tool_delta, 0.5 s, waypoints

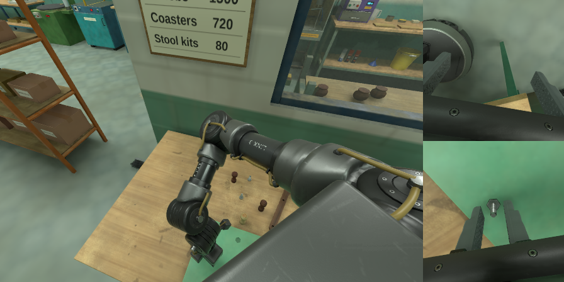R -22 721 152, 0 100 0, 77 0 -64, 28. L -530 604 -78, 0 100 0, -63 0 78, 110. Base. Camera 766, 0 72 69, 100 0 0

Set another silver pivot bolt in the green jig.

R663481476500500498500 L500500500 B500500500
